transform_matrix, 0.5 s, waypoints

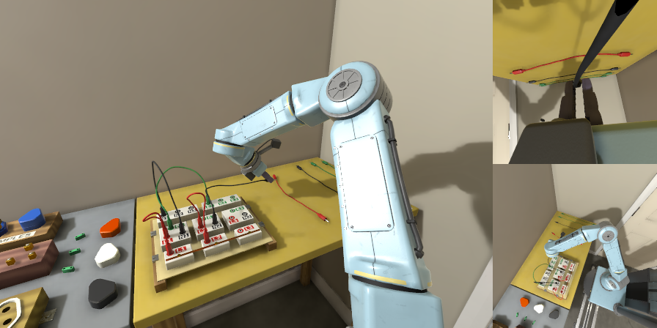R 569 -111 83, 5 -65 -76, 100 7 0, 10. Camera 0 198 426, 84 -35 -41, -39 -92 -4
matrix: -0.059 0.997 0.046 0.569 0.753 0.075 -0.654 -0.111 -0.656 -0.004 -0.755 0.083; gripper: 0.010

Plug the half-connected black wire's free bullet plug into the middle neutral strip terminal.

matrix: -0.388 0.918 0.088 0.571 0.896 0.397 -0.198 -0.060 -0.216 0.002 -0.976 0.198; gripper: 0.001
